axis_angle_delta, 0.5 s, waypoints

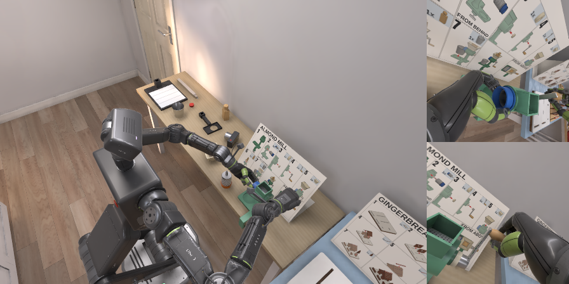R 523 -416 215, 47 -1 -88, 88 0 47, 0, tips 21 40 123, 17 51 123, 6 46 62, -10 43 56, -22 42 51. L 484 -255 145, -18 -97 -17, -75 2 66, 45, tips 20 -14 125, 23 -76 125, 6 -73 125, -10 -43 56, -22 -42 51. Base. Camera -34 -654 1166, 38 54 -75, 81 -58 0

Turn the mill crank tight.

right position: 0.9 -0.1 -0.4; rotation: 0.06 -0.73 -0.68 0.5; thumb: -0.2 1.8 -0.7; index: 0.2 -1.2 -0.5; middle: 0.0 0.0 0.1; ring: 0.0 0.0 0.0; little: 0.1 -0.1 0.1
left position: 0.2 -0.1 0.1; rotation: -0.33 -0.94 0.11 0.6; gripper: 3.1; thumb: -0.5 -3.4 -0.9; index: -0.2 1.9 -0.4; middle: 0.0 1.2 -0.3; ring: 0.1 0.1 0.0; little: 0.1 0.0 0.0
base: 0.0 0.0 0.1
